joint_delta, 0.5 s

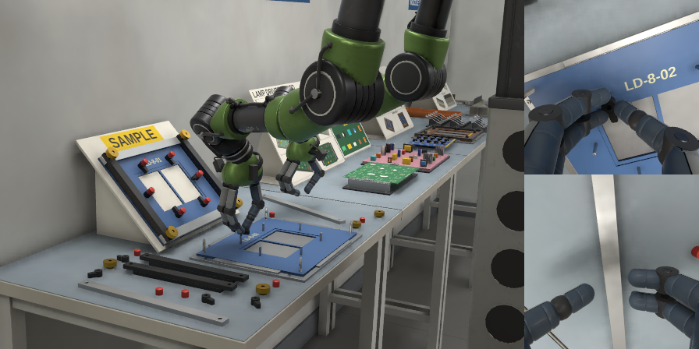R joints 10 4 77 -38 -91 -73, 444 -352 34, 1 2 -100, 40 91 2, 29, tips 0 -24 130, 12 22 130, -12 22 130. L joints -24 6 76 40 -84 84, 427 -9 46, 0 0 -100, -41 -91 0, 4, tips 0 11 145, 12 -10 147, -12 -10 147. Torso joints 788. Base. Camera -227 1228 468, 43 -88 -22, -89 -45 3

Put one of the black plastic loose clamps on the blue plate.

R500500500500500500501t500500500i500501500m500501500 L501507465502521482496t500494498i500505498m500505498 B500500500
